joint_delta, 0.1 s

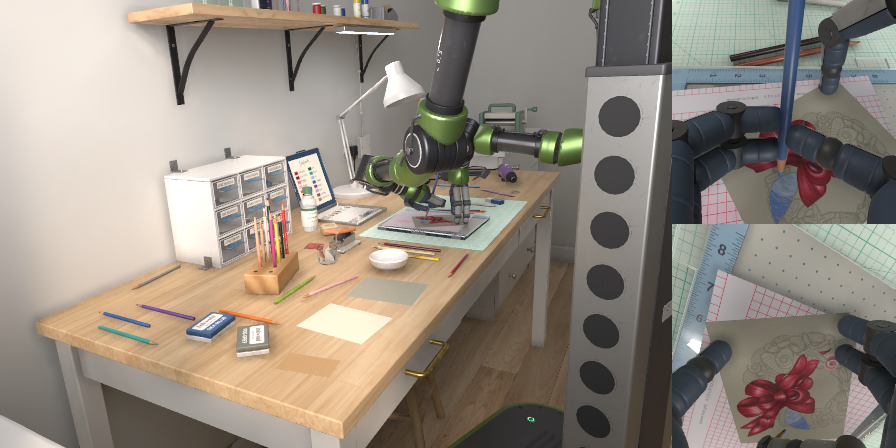R joints -19 -12 108 -34 -75 -119, 419 -165 771, -1 1 -100, -77 64 1, 75, tips 0 -47 145, 12 46 146, -12 44 146. L joints -20 16 64 61 -98 8, 486 -130 790, 16 -80 -58, -98 -19 0, 1, tips 0 9 128, 12 -9 129, -12 -9 129. Torso joints 629. Base. Camera -493 996 1188, 75 -60 -28, -63 -77 -6

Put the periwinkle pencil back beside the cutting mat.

R501498521503483487493t500505496i500495497m500495495 L500498503500500501499t500488492i500512493m500511493 B500500500
